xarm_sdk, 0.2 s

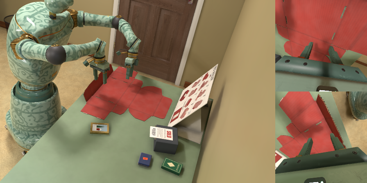R 524 -83 867, 14 -2 -99, -94 31 -14, 60. L 640 90 837, 10 -27 -96, -2 96 -28, 54. Base. Camera 1064 -1344 1830, -19 78 -59, 93 34 15
right.set_servo_cartesian([523.8, -82.6, 866.7, -171.8, 1.6, -108.0])
right.set_gripper_position(461)
left.set_servo_cartesian([639.5, 89.6, 836.5, -163.9, 5.2, -177.6])
left.set_gripper_position(418)
base.move(0.0, 0.0, 0.0)

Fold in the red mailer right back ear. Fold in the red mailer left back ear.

right.set_servo_cartesian([551.5, -98.1, 863.3, -174.2, 2.3, -122.5])
left.set_servo_cartesian([658.0, 136.3, 847.4, -173.4, 1.5, -179.4])
left.set_gripper_position(457)
base.move(0.0, -0.2, 0.0)
